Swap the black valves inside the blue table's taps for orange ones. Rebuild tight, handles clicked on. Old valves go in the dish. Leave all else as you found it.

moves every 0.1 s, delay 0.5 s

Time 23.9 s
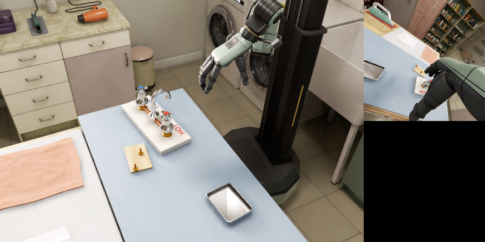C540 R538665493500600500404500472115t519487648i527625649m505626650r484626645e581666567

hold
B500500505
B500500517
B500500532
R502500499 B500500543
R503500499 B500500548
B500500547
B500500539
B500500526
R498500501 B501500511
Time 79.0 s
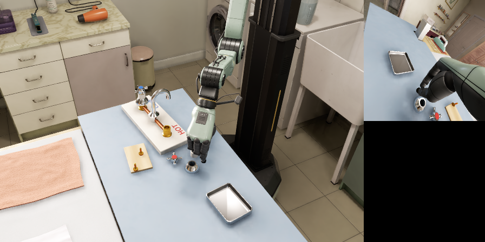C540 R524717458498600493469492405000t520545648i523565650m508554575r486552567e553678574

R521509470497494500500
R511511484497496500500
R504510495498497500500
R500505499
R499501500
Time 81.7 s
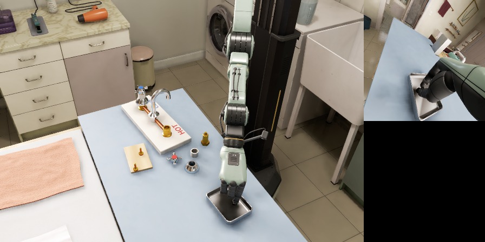C540 R545730430498599486487486402000t519543648i522567651m508554575r486552567e557662552

R458493528502507499500t500498500m500499509r501499506
R456497530502507499500m500500506r500499505
R456500529502507499500m500500506r500498505
R457501529502507499500r500499503
R457501529503507500500
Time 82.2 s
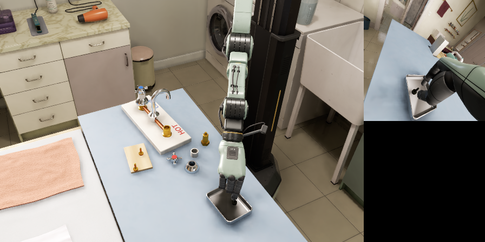C540 R537723435498599488482487402014t519533649i521579650m508553582r486551573e555667557

R456501530503508500500
R456500529502508499500
R457501529502507499500
R457500529502507500500
R457501530503507500500
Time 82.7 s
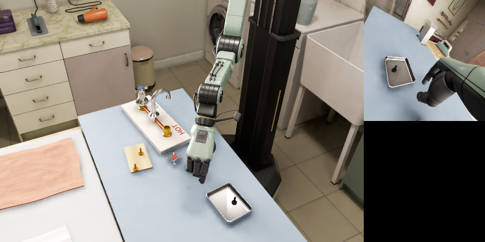C540 R513722451498600491469491405014t520533649i521580650m508552589r487548580e547674568

R457500529503507499500
R457500529502507499500
R457500528502507500500
R460501527502507500500
R469500521502507500500
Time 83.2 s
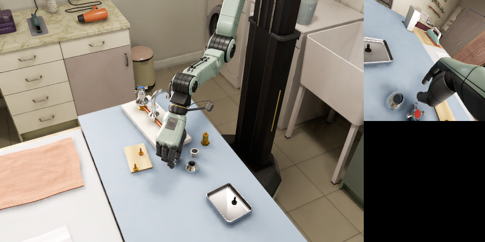C540 R491722466499600494457494410014t520533649i521580650m508552589r487548580e540676575

R480500514502507500500
R491500506502504500500
hold
R500500500
hold
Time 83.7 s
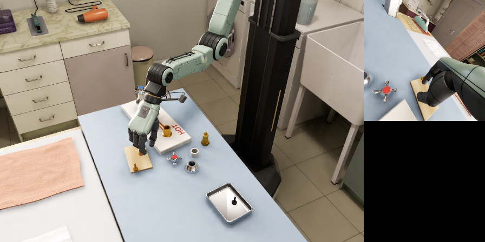C540 R467723483500600498444499417014t520533649i521580650m508552589r487548580e532675579

R500501500t500501500i500497500
R500506500t500504500i500494500
R499511500t500504500i500494500
R499512500t500504500i501494500
R500510500t500504500i501494500
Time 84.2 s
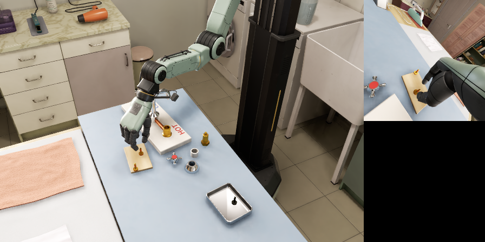C540 R464723485500600500441500419014t520533649i521580650m508552589r487548580e531675579

R500508500t500504500i501494500
R500505500t499504500i500494500
R500502500t499504500i500494500
Rt500504500i501494500
Rt500504500
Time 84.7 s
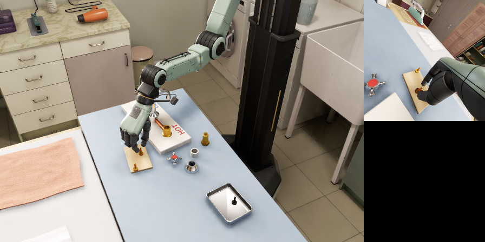C540 R464728485500600500441500419005t520538649i522571651m508552589r487548580e531675579

Rt501502499i501495498
Rt501507498i501493498m500500498r500500498
Rt501511496i501491497m500500496r500500496
Rt502513496
Rt502514496i502490496m500500496r500500496
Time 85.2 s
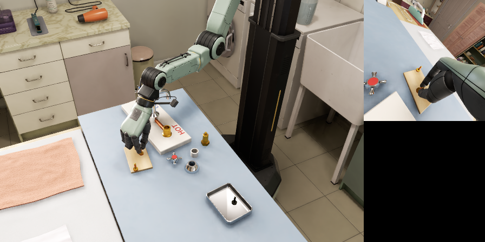C540 R464729484500600500441500419000t519542649i523564651m508552589r487548580e531675579

Ri502488496m500500496r500500497
R500498501t502511497m500500496r500500497
R502490502m500500496r500501497
R506482505
R515477514500499500500m500500496r500501497
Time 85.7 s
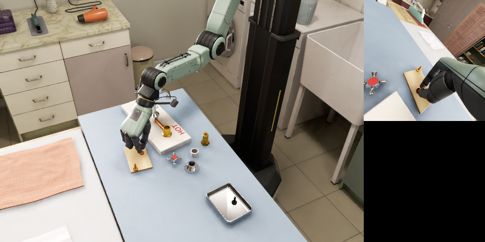C540 R464729485500600500441500419000t519543648i523563651m508553584r487549575e531675579

R524476524
R531478530500499500500m500501497r500501497
R534481533
R534487533501499499500
R531492530501498499500t503512497m500501499r500501499
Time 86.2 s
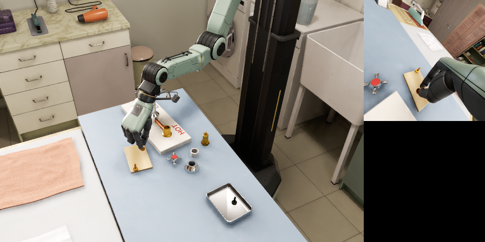C540 R467722488500600500442500419000t519543648i522563651m508553579r487550571e534678582

R521500520
R510507510
R503507503
hold
hold
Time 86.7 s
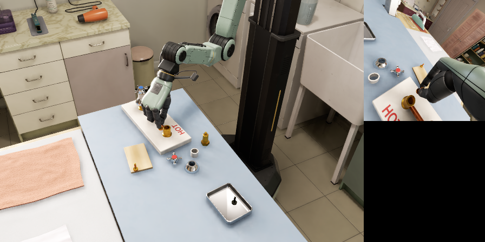C540 R486713506499600499444499417000t519543649i522563651m508554576r487551568e546687597

R501500500
hold
hold
R499500498
R498502497
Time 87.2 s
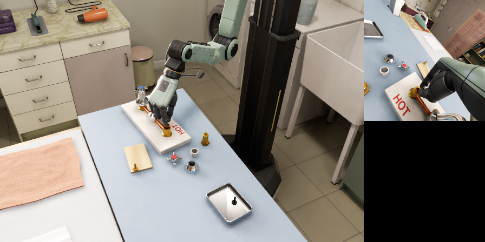C540 R487715507500600500444500417000t519543649i522563651m508554576r487551567e549688600

R498504498
R499506500
R500507500
R500506500
R500503500
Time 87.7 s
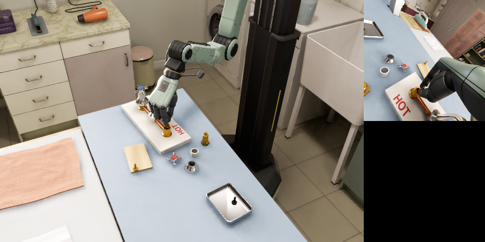C540 R487716507500600500444500417000t519543649i522563651m508554576r487551567e548688599

hold
Rt504512496i502489496
hold
Ri502490497
Rt503505499i501500500m500498505
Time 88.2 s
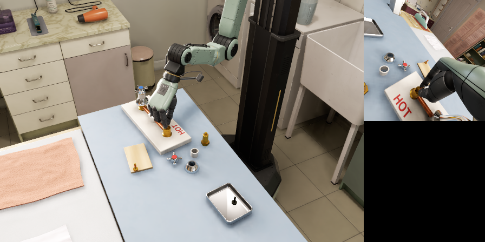C540 R487718507500600500444500417000t519543649i522563651m508554576r487551567e549688600

R500501500t501487503i499518503m499497526r500500502
Rt499464503i501545502m498517558r500498506
R500501500t499454501i504555498m499555565r500497509
Rt499457497i507537497m501565545r500498509
Rt500474496i507519497r500499507
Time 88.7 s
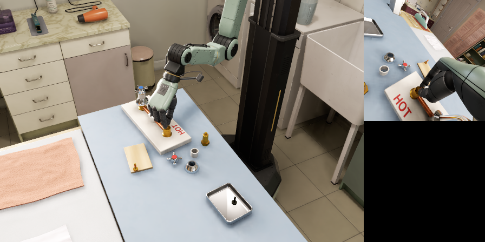C540 R487718507500600500444500417000t520544648i523564651m508554577r487551567e549688600

Ri504508498m501521501
Rm501514500
Ri501503499m500510500
hold
R500499500t500506501i500499500m500500499
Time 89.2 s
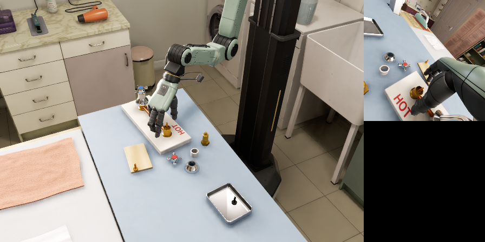C540 R487719507500600500444500417106t519491649i529621651m508612650r487548578e549688600

R500493500t500509502i500496501m500495500
R501484500500499500500t500512501i500493500m500492500
R509483499500494500500t500511500i500493499m500490500
R519488497500489500500t500510500i500493499m500489500
R527495496500485500500t500509500i500493499m500489500
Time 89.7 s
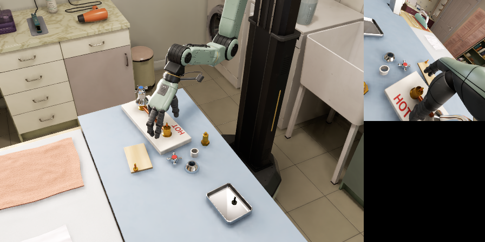C540 R487718507500600500444500417115t520489648i531624650m508625650r487548580e549688600

R531501495500483499500t500510500i500491500m500489500
R532505495500483499500t500511500i500490500m500489500
R531506495500483500500t500511500i500489500m500489500
R531507495500483500500t500509500i500489500m500489500
R532507495500482499500t500509500i500489500m500489500
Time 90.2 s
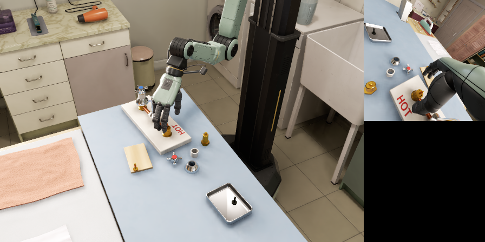C540 R494712506499600500457499410086t520506649i530611650m508610650r487548580e549688599

R531506495500482499500i500490500m500495500
R530506495500483499500t500502500i500495500m500495500
R527506496500483499500t500498500i501500500m500499500
R521505497500483499500t500502499i500498499m500497499r500500499
R512502498500489500500t499500500i500499500m500499500r500500499
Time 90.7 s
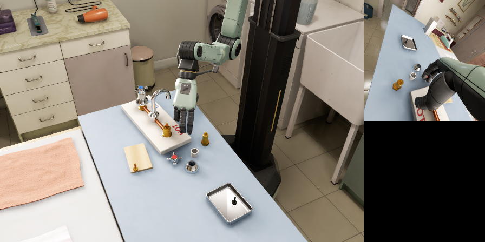C540 R512715503499600500489500401053t520521649i530594650m508592650r487548580e553689601

R504500499t500501500
Rt500504500i500499500m500498500r500500499
R499500500500500499500t500501500i501500500m501500500r500500501
Ri500499500r500500501
Rt499500500m500499500
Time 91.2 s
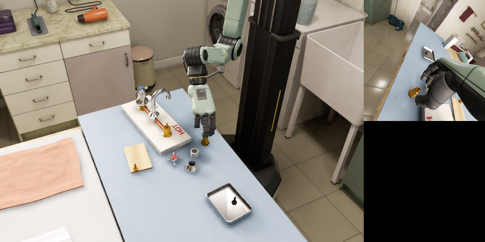C540 R525718501499600500519500402045t520524648i531588650m508588649r487548579e554689600

R500507500t500504500i500496500m500495500
R500516500t500505500i500495500
R500519500t500505500i500495500m500495500
R499517500t500504500i500495500m500495500
R500515500t500504500i500495500m500495500
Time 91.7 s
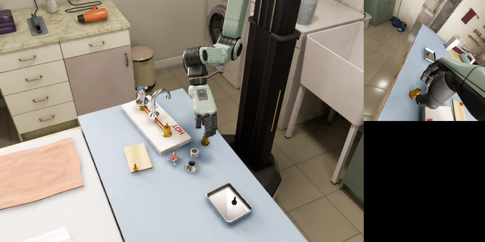C540 R525718501500600500519500402043t519525649i531587650m509587650r487548580e554689600

R500512500t500504500i500495500m500495500
R500509501t500504500i500495500m500495500
R500506501t500504500i500495500m500495500
R500503500t500504500i500495500m500495500
R500501500t500504500i500495500m500495500
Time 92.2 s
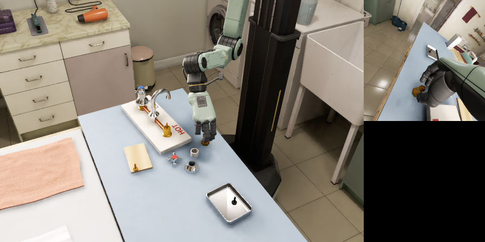C540 R525728501500600500519500402027t520532649i531579650m508578650r487548580e555690602

Rt500505500i500495500m500495500
Rt500499500i500495500m499500500
Rt500507498i499497499m499497498r500500499
Rt501515496i499495498m499494497r500500497
Rt502518494i499494497m500493496r500500496
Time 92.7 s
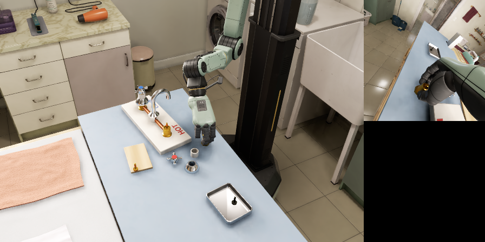C540 R525730501500600500519500402016t520537649i531572650m508572650r487548580e555690603

Rt501515496m500494498
Rm500493498r500500496
Ri498493498
R499492500500498500500r500500497
R497483500500495500500m500493497r500501497
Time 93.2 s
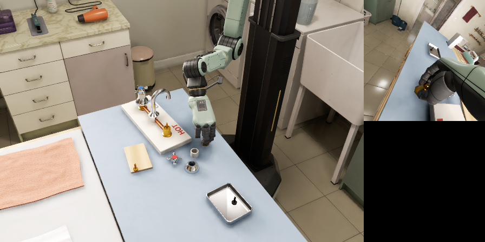C540 R525730501500600500519500402012t520539648i531571650m508570649r487548577e555690603

R487474502500492500500t501515495i498492497m500492496r500501497
R475468505500490500500r500501497
R465467506500489500500t501517495i498491497m499491496r500501497
R459472507501489500500t502520494i499490497m499491496
R455477508501489500500t502521493r500501498
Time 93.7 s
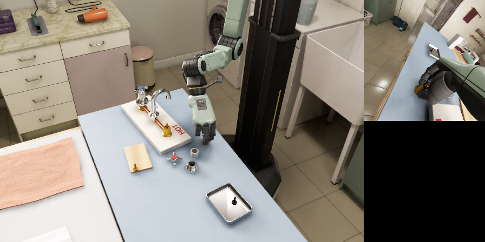C540 R524725501500600500525500403012t520539649i531571650m508570650r487549572e554690601

R454479508500488500500r500502499
R457483508500488500500m500490496
R461488508501489500500
R474497505501492500500
R488504502500495500500
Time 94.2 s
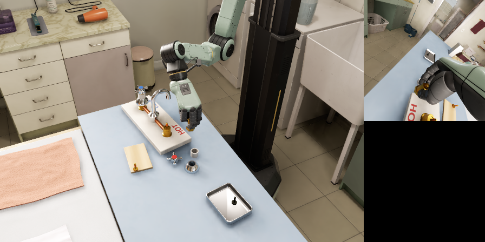C540 R505711504500600500542500409012t520539648i531570650m508570650r487550568e539684591

R497505501500497500500
R500502500t501519494i497489496
hold
hold
R499501500
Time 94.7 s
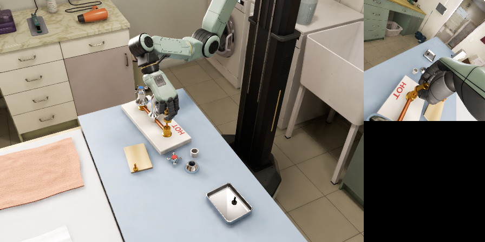C540 R488707507501600500558499418011t520540648i532570650m508570650r487552567e526676585

R498503499
R499505499
R500508500
R500510501
R500510501
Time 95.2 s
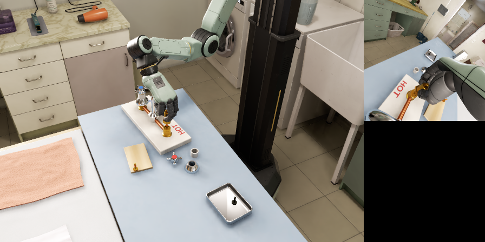C540 R488708507500600500559500419012t520539648i531570650m508570650r487552567e525676585

R500508500
R500505500500503501500
R500502500500518501500
R500502499500534500500
R499502499500540500500
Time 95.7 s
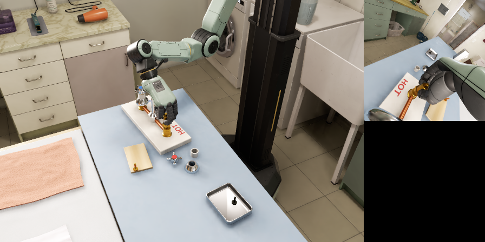C540 R488713507500600500559500419012t520539648i531570650m508570650r487552567e526676586

R499502499500540500500
R500502499500539501500
R500502500500537501500
R499501500500535500500
R499501499500534500500
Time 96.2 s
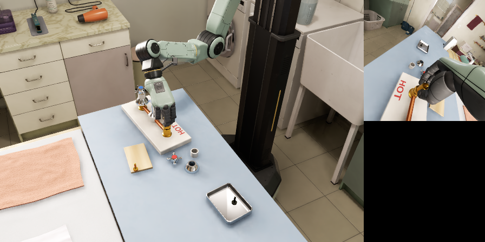C540 R488714507500600500520500402011t520539649i531570650m508569650r487552567e535683593

R499501499499526501500
Rt501521493m499492496
hold
R499501499
Rt501520494i498491497m500493497
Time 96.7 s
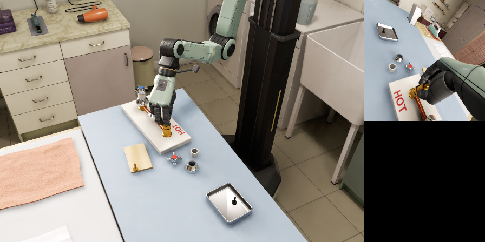C540 R488714507501600500453501412011t520539649i531570650m508569649r487552567e547688599

R499502499501501500500t501510498i499496499m500497499
Rt500499500i500500499m500499500
R499503499i500501500m500501500
R499503500
Rt500500499i500501501m500502500
Ri500502500m500502500
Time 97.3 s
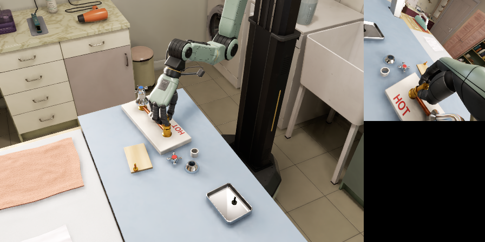C540 R488714507500600500444500417012t520538649i531570650m508569649r487552567e548688599

Rt500496500i500506500m500506500r500499501
Rt500492500i500509500m500510500r500498506
R498499496i500508500m500510500r500497508
R495498491t500497500r500497508
R496498489t500501500r500499506
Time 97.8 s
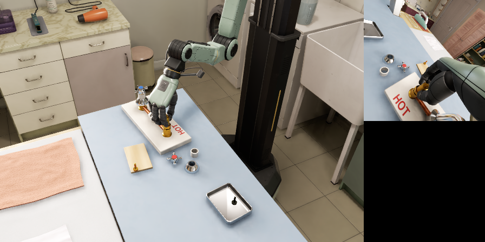C540 R487715507500600500444500417016t520535649i531572650m508570649r487552567e548688599

R501498491t500503500r500500504
R503499491t501507499
R502500490t502509499
R509499493t502511499r500500501
R521500499t501513498
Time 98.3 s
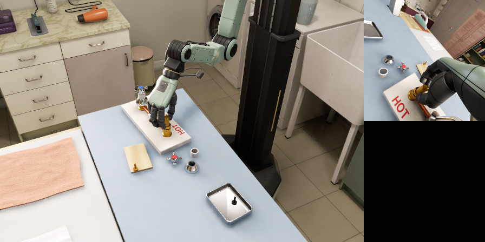C540 R486714505500600500444500417036t519526649i531581650m508582649r487548576e547687597

R523501511
R515500524t499500500
R504499522t499496501
R494500509
R487502504m499494499
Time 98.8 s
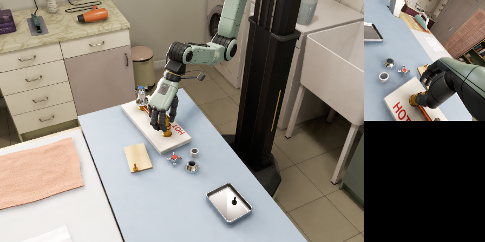C540 R490714501500600500444500417032t520530649i531581650m508582649r487549580e549687596

R484502509m499493499
R484501513m499492499
R485500512m499490498
R489500512m499492498
R493500512i498493499m500499500
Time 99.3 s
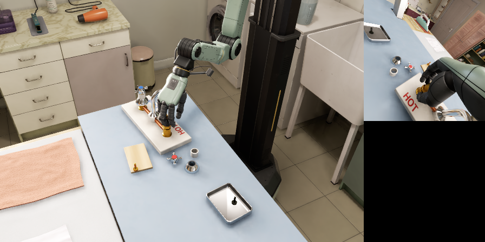C540 R494714508500600500444499417034t519531649i531581650m509588651r487549580e551689602

R490501506i497490498m500503500
R482501495i497488498
R485500482i498491498
R496500471i500499500
R505500476i501503501
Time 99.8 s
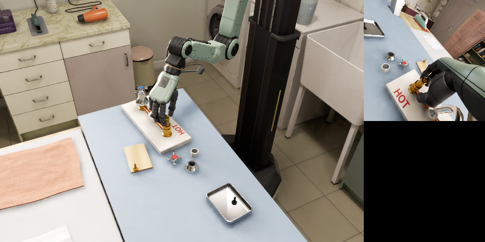C540 R487714513500600500444500417034t519531649i533590651m508578649r487549580e550689603

R508499491
R509499499
R510500499t507503500
R510500495t508504500
R508500492t509505500
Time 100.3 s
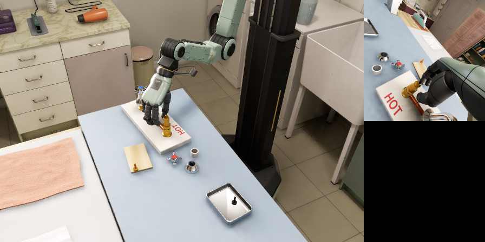C540 R482714506500600501444501417031t518529649i530579649m508581649r487549580e545686596

R505500490t509507499
R502500490t507510499
R508500494t503511498
R521500501t500510498
R524500512t497502499
